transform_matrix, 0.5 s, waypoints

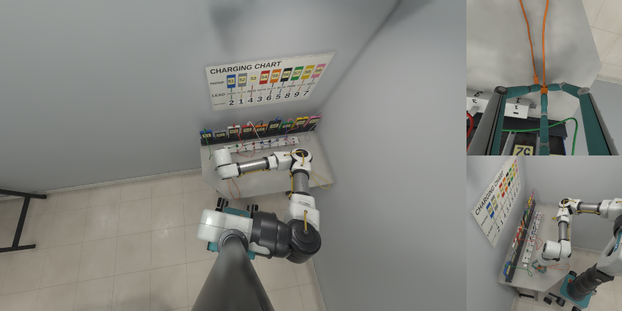R 359 148 47, 19 12 -97, -5 99 11, 14, tips 0 -14 199, 12 7 199, -11 6 199. Base. Camera 38 8 1077, 35 7 -93, 20 -98 0
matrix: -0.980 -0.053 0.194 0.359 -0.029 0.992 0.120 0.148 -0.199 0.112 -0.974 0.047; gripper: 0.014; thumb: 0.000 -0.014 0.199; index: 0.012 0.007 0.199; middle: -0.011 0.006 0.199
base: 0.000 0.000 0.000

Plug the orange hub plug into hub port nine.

matrix: -0.908 0.098 0.407 0.431 0.176 0.971 0.159 0.133 -0.380 0.216 -0.899 0.055; gripper: 0.000; thumb: 0.000 -0.005 0.196; index: 0.001 -0.002 0.194; middle: -0.004 0.002 0.196
